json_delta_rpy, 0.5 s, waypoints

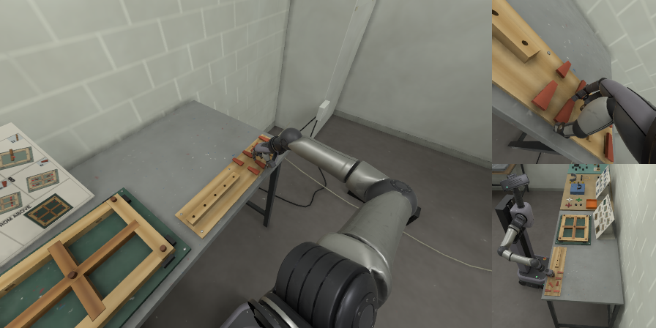R 446 -452 19, 2 0 -100, 100 6 2, 31, tips 12 9 105, 12 69 106, 5 37 58, -8 34 52. Base. Head -43 48. Camera 107 -57 587, 49 -46 -74, -68 -73 0

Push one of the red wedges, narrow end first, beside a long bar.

{"arm": {"position": {"x": 0.4, "y": -2.2, "z": 4.7}, "rotation": {"roll": 0.1, "pitch": 0.0, "yaw": 1.0}, "grip": 0.20, "thumb": {"thumb_x": 0.0, "thumb_y": 4.3, "thumb_z": -0.1}, "index": {"index_x": 0.3, "index_y": -3.5, "index_z": -0.1}, "middle": {"middle_x": 0.0, "middle_y": 0.0, "middle_z": -0.1}, "ring": {"ring_x": 0.0, "ring_y": 0.0, "ring_z": -0.1}}}
